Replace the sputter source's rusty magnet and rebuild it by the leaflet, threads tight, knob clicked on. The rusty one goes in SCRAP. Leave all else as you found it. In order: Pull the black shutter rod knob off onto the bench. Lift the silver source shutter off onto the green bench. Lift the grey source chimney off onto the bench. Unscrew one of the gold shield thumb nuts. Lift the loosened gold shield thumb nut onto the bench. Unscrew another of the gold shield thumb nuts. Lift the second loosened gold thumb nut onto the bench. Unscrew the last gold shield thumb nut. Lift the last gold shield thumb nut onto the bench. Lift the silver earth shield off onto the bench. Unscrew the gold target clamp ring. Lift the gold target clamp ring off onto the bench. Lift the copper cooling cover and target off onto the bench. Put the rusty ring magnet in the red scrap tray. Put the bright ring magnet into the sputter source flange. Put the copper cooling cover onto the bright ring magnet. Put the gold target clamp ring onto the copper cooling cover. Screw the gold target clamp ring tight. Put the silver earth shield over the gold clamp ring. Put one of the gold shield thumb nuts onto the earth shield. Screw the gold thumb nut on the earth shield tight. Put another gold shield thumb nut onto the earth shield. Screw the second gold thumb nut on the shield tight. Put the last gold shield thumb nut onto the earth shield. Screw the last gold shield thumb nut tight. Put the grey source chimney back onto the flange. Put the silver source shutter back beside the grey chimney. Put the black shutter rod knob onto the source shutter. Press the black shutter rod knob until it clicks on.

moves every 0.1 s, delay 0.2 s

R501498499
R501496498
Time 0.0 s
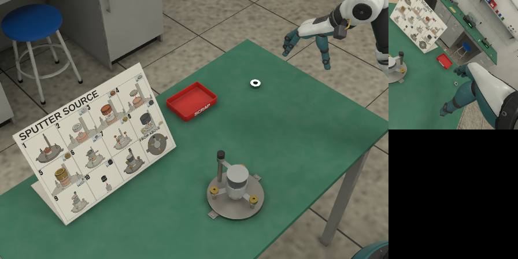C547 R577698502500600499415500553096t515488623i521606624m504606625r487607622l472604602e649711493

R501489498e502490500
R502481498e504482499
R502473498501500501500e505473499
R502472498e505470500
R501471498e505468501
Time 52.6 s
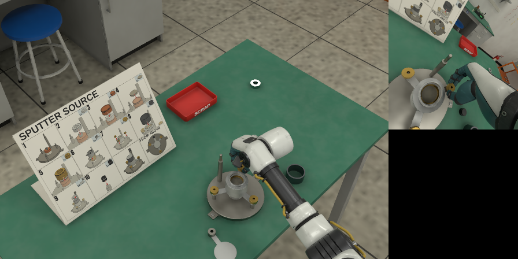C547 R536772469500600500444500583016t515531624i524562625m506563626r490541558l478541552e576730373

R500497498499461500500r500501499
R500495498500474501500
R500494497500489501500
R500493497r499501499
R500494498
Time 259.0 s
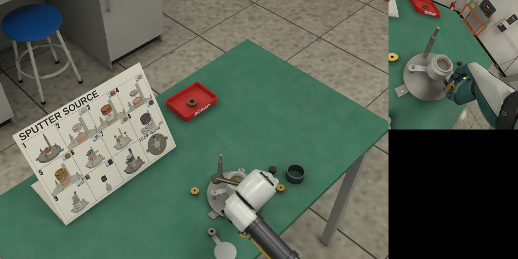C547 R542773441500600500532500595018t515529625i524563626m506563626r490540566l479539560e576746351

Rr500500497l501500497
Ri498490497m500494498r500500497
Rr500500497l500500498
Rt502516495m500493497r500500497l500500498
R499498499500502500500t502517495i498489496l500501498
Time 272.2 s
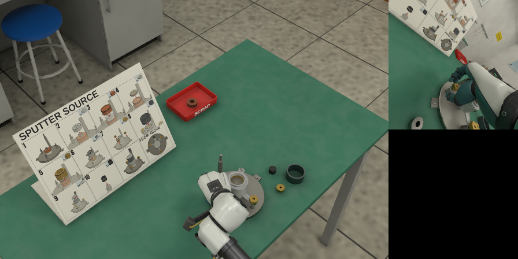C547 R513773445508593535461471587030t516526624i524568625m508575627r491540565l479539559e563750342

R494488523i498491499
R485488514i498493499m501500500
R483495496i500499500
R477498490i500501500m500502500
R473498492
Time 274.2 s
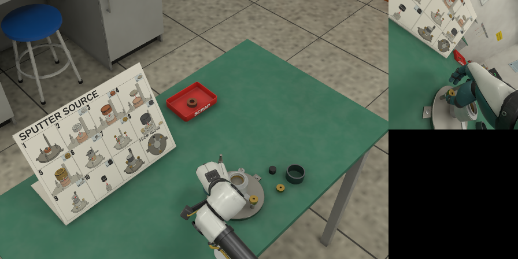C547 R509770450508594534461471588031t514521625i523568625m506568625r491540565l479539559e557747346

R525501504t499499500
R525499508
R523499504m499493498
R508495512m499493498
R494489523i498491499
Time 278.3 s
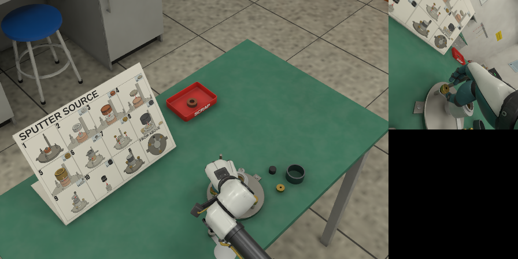C547 R517771453509594534461472588029t514523624i523567625m506567624r491540565l479539559e564747348

R477501488t507505500
R494506476t507509500
R514510477t502503500
R523504496t499500500
R525499509
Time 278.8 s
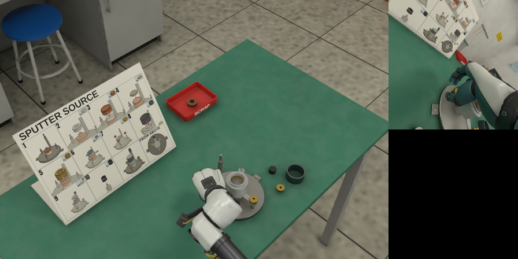C547 R509772446509594534461472588028t516525624i523568625m506568625r491540565l479539559e557748343

R526499506m499495499
R516497506m499493498
R501491519m500494498
R489488520i499491499m500499499
R484491504i500497500m500501500
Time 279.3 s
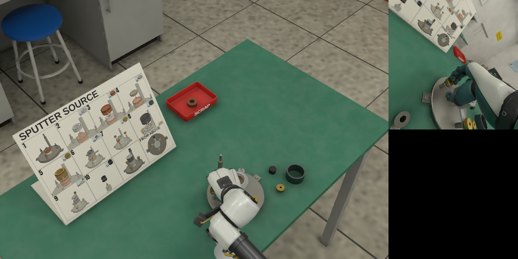C547 R519773448508594534461471588030t515525624i524573626m506568625r491540565l479539559e567749343

R480497492
R473497492i500501500m500501501
R477500488t507506500
R494506477t506509499
R514510478t502503500
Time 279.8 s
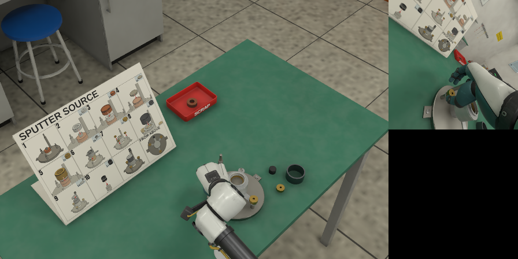C547 R509771450508594534461471588032t513521625i524568625m506568625r491540565l479539559e558747346

R524505496t499500500
R525499508t499499500
R526499505
R515496507m499492498
R500490520i498493499m500494498
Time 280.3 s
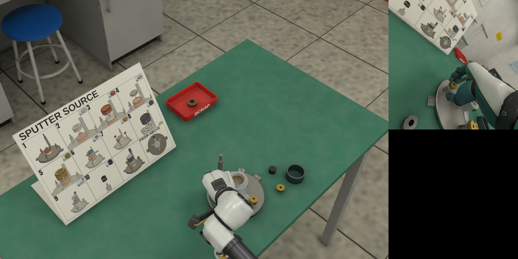C547 R516774446508594535461471587031t515526624i525571626m507573627r491540565l479539559e564750342

R488487520i498491499m500499499
R485492504i500497500m500501500
R481497491i501500500
R472497492i500501500
R479500489t507505500i500501500
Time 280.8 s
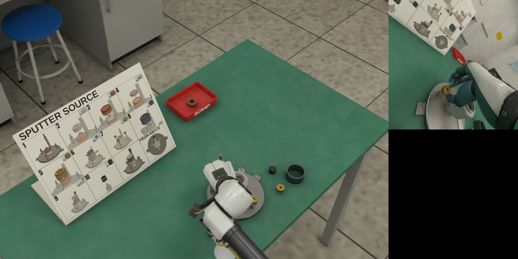C547 R515771452509594534461472588029t511523624i524567625m506568625r491540565l479539559e563747348

R501506479t507509499
R520510480t502503499
R521504496t499500500
R519500505
R520502502m499494499
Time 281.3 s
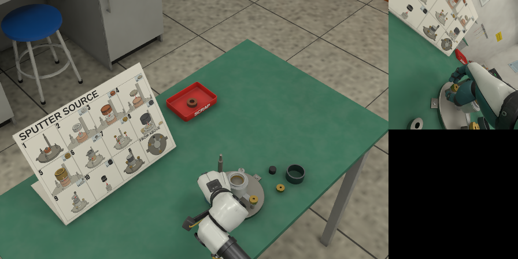C547 R513773445508593535461471587029t517527624i524568625m507573626r491540565l479539559e561750341

R514499506m500494499
R501492520m500494499
R490488521i497490499m500498500
R485491505i499497499m500501500
R483497493i499500500
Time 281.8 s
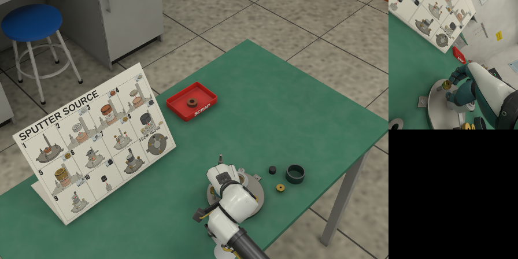C547 R518772452508594534461471588027t515525624i524569625m506566625r491540565l479539559e566748346

R480497495i500501500
R481497499t506505499m500501500
Rt511509499
R492497500t514514499
Rt510516499
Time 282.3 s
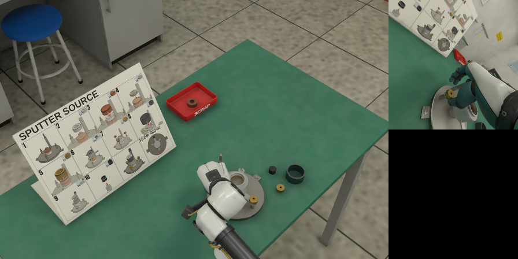C547 R511771451509594534461472588038t506515624i523568625m506568625r491540565l479539559e558747347

Rt505512499
Rt500503500
Rt496496500
R502498498t495494501
Rt496495501
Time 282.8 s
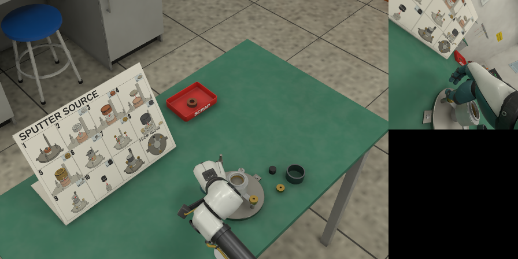C547 R509771452509594534461472588021t520532624i523568625m506568625r491540565l479539559e557746347

Rt495494501
Rt494493501
Rt494492501
R503500496t493492501
R509505483t493491501
R516510471t492490501
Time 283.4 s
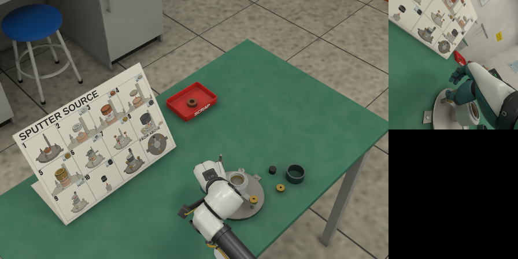C547 R509771452508594534461471588023t518530624i523568625m506568625r491540565l479539559e557747347

R518508481t494493500
R515502501t501501500
R517503505t504504500m499492499
R519503502t504505500m499493499
R515501509
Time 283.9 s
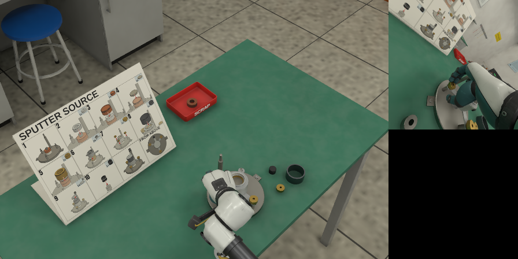C547 R515773446507593535461470587033t512521625i525568625m507572625r491540565l479539559e564750342

R506500517498501499500m500494499
R498501513492499501500i498495500m501500500
R494497505487496502500m500502501
R493496499484495502500i501500500
R494497497484494503500t500506500i501495500m500495500
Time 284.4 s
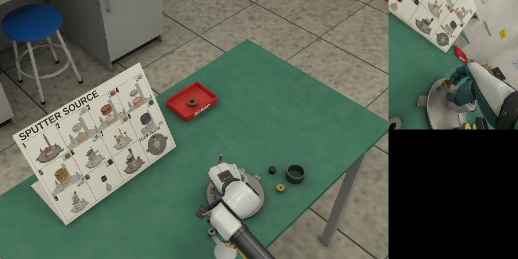C547 R519773451506596529460476588026t515525625i523568625m506566625r491540565l479539559e567748348

R496498498484494503500
R496498499485495503500t500506500i500495500m500494500
R497497499490497502500t500501500i500499500m500495500
Rm500495500
Rt502506498i499496499m500498499
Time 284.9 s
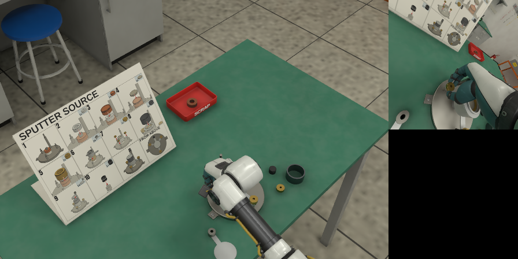C547 R516773450500600501452499588018t514530625i524564626m506561625r491540565l479539559e566742358

Rt502515496i499492498m500495497r500500499l500500498
Rt503522493i498489497m499492496r500500497l501500497
Rt504524492i498488496m499490495
Rt504523492r500500497l501501497
Rm500490495r499500497
Rl500500498
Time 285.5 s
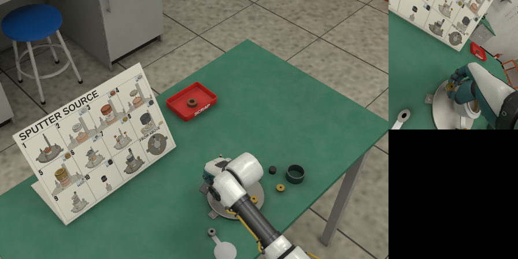C547 R516773449500600500451500587014t513532624i524563626m506560625r491540563l479539557e565741360

Rr500500497l500500498
hold
R499497498500505500500r500501497l500501498
R499497498500510500500
R499497498501512500500
R499497498501512500500r500501499l500501499
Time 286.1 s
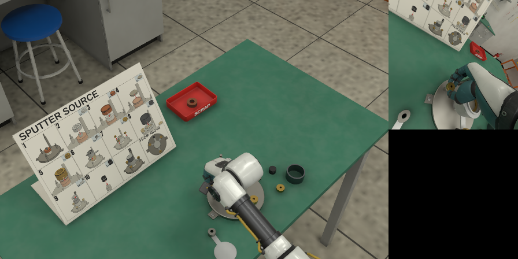C547 R516773449500600500453500589014t513532624i524563626m506560625r490540558l479540553e565741359

R499497499500513500500
R500497499500513500500
R500497499500513500500t509522493m499488495r499501499
R500497499500512500500
R500497499501509499500
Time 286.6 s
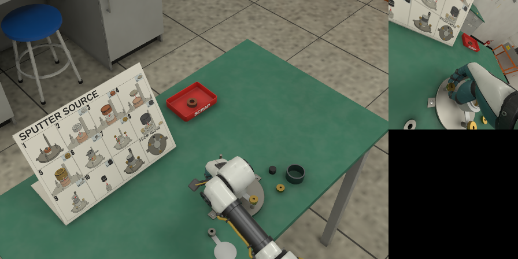C547 R515773449499600500474500596014t510532624i524562625m506561625r490542556l478542551e561742357

R500498499500499500500
Rt511522492r500501500
hold
hold
hold
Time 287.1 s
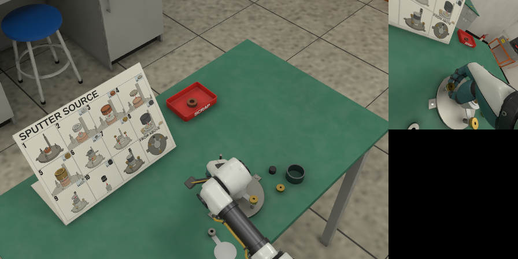C547 R516773449499600499481500598012t510532624i524561625m506559625r490543556l478542551e559742357

Rt510519494i498490497m500492497
R499497499t504508498i499496499m500497499
Rt500499500i500501500m500501500
Rt500497500i500503500m500503500
R500497498t500496500i500505500m500504500
Rt503491500i499510500m500511500r500498503l501498502
Rt505492500i499507500m500510500r500499503l501498503
Rt504496500i499503500m501506500r500498506l500498506
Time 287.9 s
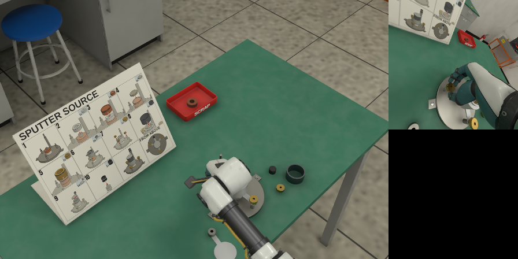C547 R515773449499600499481500598022t510528624i525566626m505563625r490543556l478542551e559741357

Rr500500504
R500499499r500500504
R499499498r500500502l501500502
Rt501500500r500500502
Rr500500502l501500502
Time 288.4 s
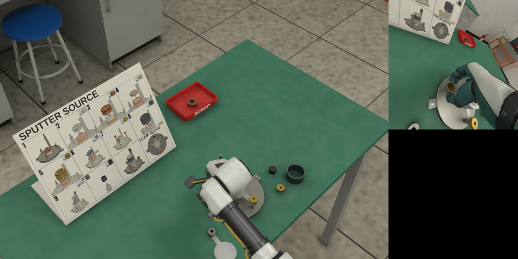C547 R516773449499600499481501598034t514522624i524571626m506571625r490541563l478539558e559742357

Rl500500501
Rr500499501
R500492499
R500481499
R502468499
R506459500500498500500
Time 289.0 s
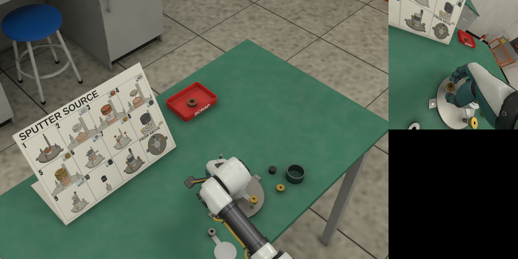C547 R515772449499600499481501598034t515522624i524571626m506571625r490540566l478539560e559741357

R519464502500494500500
R537480506500488500500
R552496508500483500500
R557501508500481500500
R558503508500481500500
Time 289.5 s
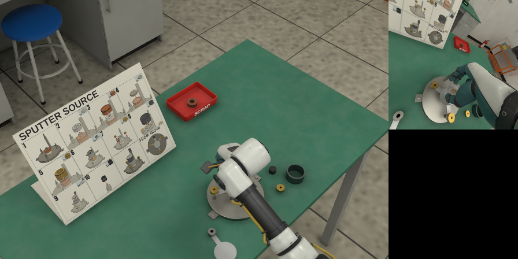C547 R526758451500600500470500595034t515522624i524571626m506571625r490540566l478539560e569738363

R556503508500481500500
R554506508501482500500
R549512507501484501500
R540523506500487501500
R526533504500492500500
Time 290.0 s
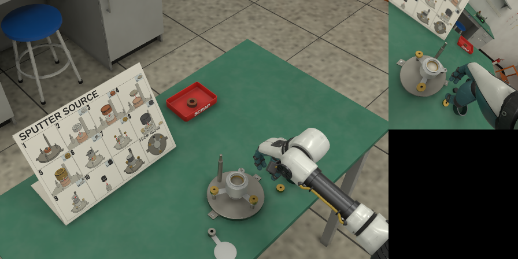C547 R555761456500600500440500580034t515522624i524571626m506571625r490540566l478539560e608723368

R512536501500496500500
R504531499
R500519499
R499507499
hold
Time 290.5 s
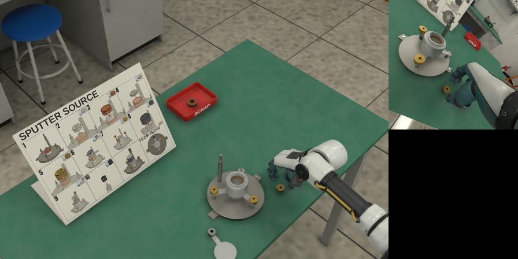C547 R565778458500600500431500573034t515522624i524571626m506571625r490540566l478539560e612721367

R500498499
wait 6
R499498499
R498497499
hold
hold
hold
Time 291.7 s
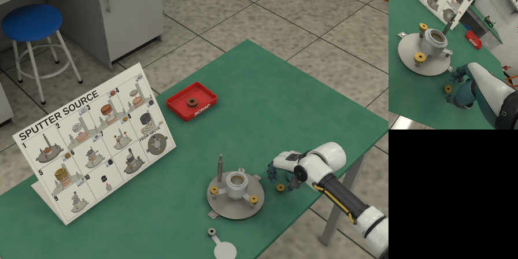C547 R565778458500600500432500573034t515522624i524571626m506571625r490540566l478539560e610722366

R500504499
R500510499t500505500i500494500m500495500
R500512499500500499500
R500510499i500494500m500495500
R499505499t500504500i500494500m500495500
Rt500504500i500494500m500495500
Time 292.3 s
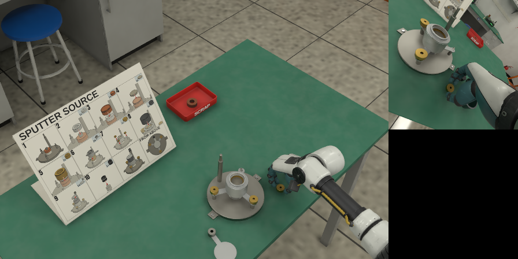C547 R565783458500600500431500573025t515526624i524566626m506567625r490540566l478539560e608724366

Rt500504500i500494500m500495500
Rt500501500i500498500m500499500
Rt500507498i499496498m500497498r500500499l501500499
R500499498t501514496i499494497m499494497r500500497l501500497
Rt502518495i499492497m499492497
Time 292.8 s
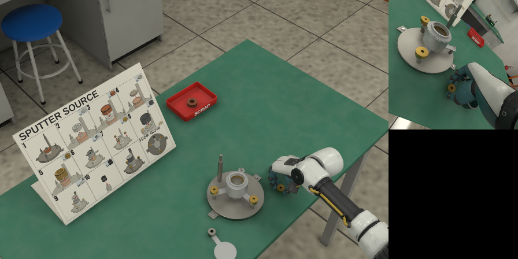C547 R565784458501600500432500573018t515528625i524560626m507563626r490540566l478539560e607725366

Rr500500497l501500497
Ri498491498m500492497r500500497
R499498499t501516495l501500498
R499496499i498491497r500500497l500500498
R499487499
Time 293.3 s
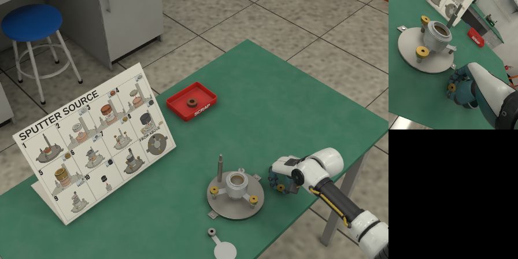C547 R565784458501600500432500573015t515530624i524560626m506562625r490540561l479539555e607725366

R497477500500499500500r500501497l500501498
R486471504500494500500
R472471509500489500500
R459476514500485500500r500501499l500501499
R451481517500482500500
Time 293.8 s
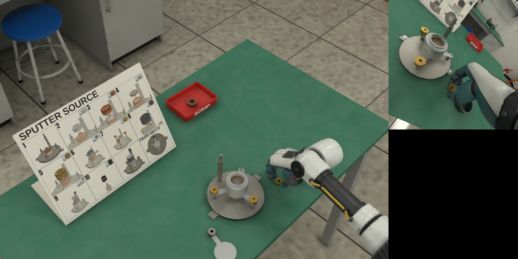C547 R561775460500600500427500569015t515530624i524559626m506562625r490541558l479540553e608723368

R449483518500481500500
R455486515500483500500r499501499l500501499
R470495508500489500500
R486504502500494500500
R497505499
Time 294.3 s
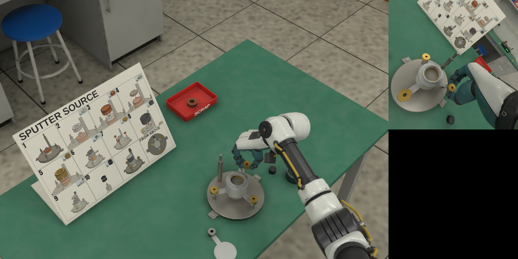C547 R537767468500600500410500544015t515530624i524559626m506562625r490542557l478541551e578720380

R499500499501500500500
hold
hold
R500498498
hold
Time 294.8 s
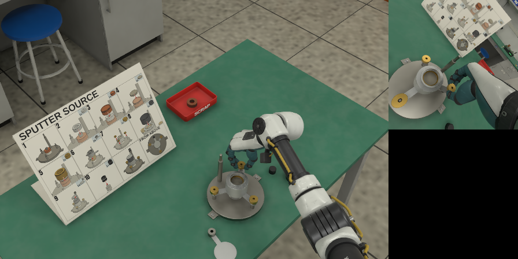C547 R535769469500600500409500542015t515530624i524559626m506562625r490542556l478542551e572717383

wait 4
R501497498
hold
hold
hold
R500499497
R500501497
R501502498
R500502498
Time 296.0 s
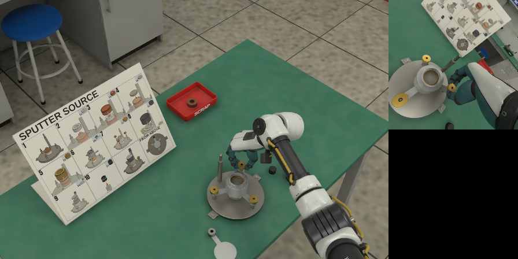C547 R536770469500600500409500542015t515530624i524559626m506562625r490542556l478542551e573718382

R500502498
R500503498
R500501498
hold
hold
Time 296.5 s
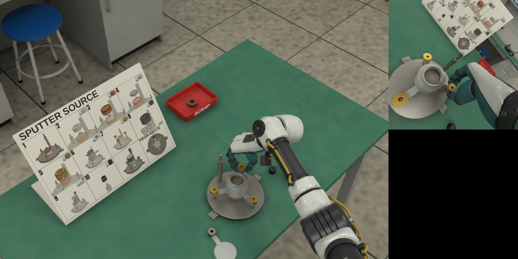C547 R536772469500600500409500542015t515530624i524559626m506562625r490542556l478542551e572718382

R501499498500510500500
R501499498500519500500
R501499498500524500500
R501499498500523500500t501512497i499494498m500493498
R501498498500515500500t500504499i500498499m500498499
R501497498t500499500i500501500m500501500
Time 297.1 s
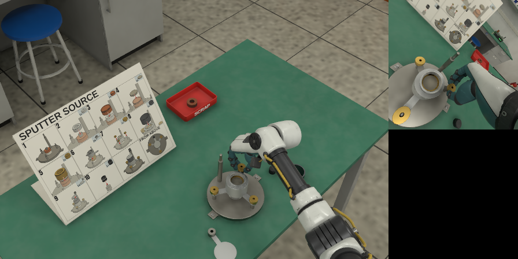C547 R535772469500600500423500564015t515530624i524559626m506563625r490542556l478542551e575724378

Rt500497500i500503500m500502500
R501498498501500500500t501495500i499504500m500504500
R500498496505497504500t501495500i499508499m500504499r500500503l500498504
R499498494508495509500t500498500i499507499r500499504l500499503
R498498492510494512500i500504500m500501500r500498507l501498505
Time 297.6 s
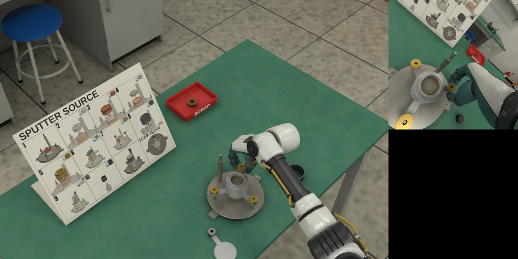C547 R536772468499600501429499570024t515526624i524564626m507567626r490542556l478542551e577726376

R498497492511494513500i500500501l501500503
R498497492511493512500r500499505l500500503
R499498492510494511500r500500502l500500502
R506502490506496508500r500500502
R513505489l501500501
